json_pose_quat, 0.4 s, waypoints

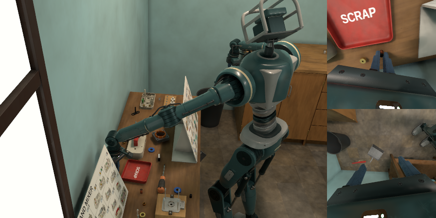R 499 -460 130, -1 -1 -100, -83 55 1, 92. L 381 660 29, 0 -1 -100, -19 98 -1, 10. Base. Camera -669 1398 1275, 58 -59 -56, -70 -71 2
{"right": {"position": [0.499, -0.460, 0.130], "rotation": [0.007, 0.473, -0.881, -0.001], "gripper": 0.092}, "left": {"position": [0.381, 0.660, 0.029], "rotation": [0.000, -0.093, 0.996, -0.003], "gripper": 0.010}, "base": [0.000, 0.000, 0.000]}

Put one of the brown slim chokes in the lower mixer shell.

{"right": {"position": [0.498, -0.460, 0.130]}, "left": {"position": [0.384, 0.653, 0.082], "rotation": [0.002, -0.069, 0.998, -0.006], "gripper": 0.000}}
